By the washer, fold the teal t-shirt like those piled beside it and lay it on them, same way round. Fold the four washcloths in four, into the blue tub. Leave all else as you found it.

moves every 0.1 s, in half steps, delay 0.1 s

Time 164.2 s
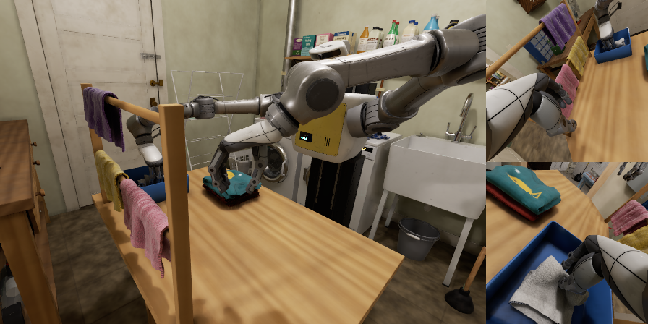C520 R420603460496600506566507425008t515531635i527555636m506557637r488553632e454540543 L500554358492600502598509485034t514474634i525424635m507424635r488423631e612485374

R516516486490500494500t503524493
R512514490490500494500t503524493
R508508496t503524493i495487495
R504502500498500498500t503524493
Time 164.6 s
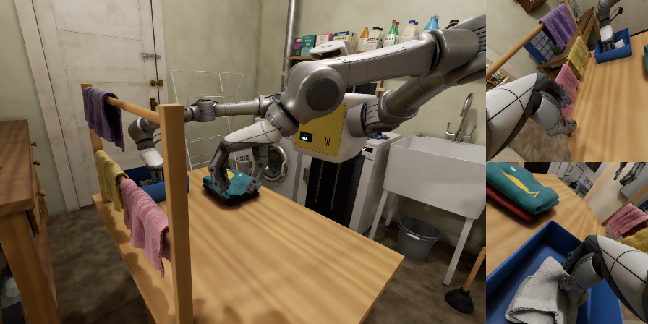C520 R422605457499600500566501425008t515532635i527556636m506557638r488553632e455543543 L500553358492600502598509485034t514474634i525424635m507424635r488423631e612485374

Rt503524493
Rt503524493
R502502500498500498500t503524493
R506502498494500494500t503524493
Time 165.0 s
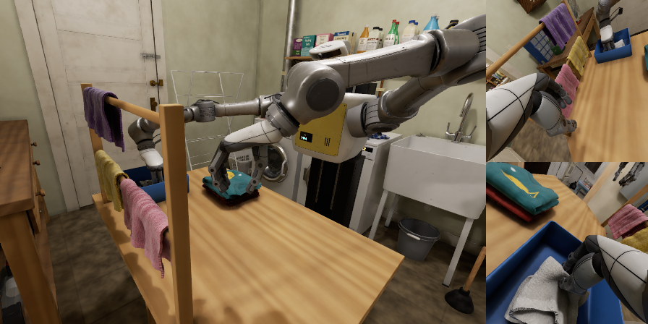C520 R422605457500600500566500425009t515531635i525556636m506557638r488553632e455543543 L500554358492600502598509485034t514474634i525424635m507424635r488423631e612485374

R508502494488500490500t503524493
R510504494486500488500t503524493e502514490
R510504494486500488500t503524493
R506504496490500492500t503524493
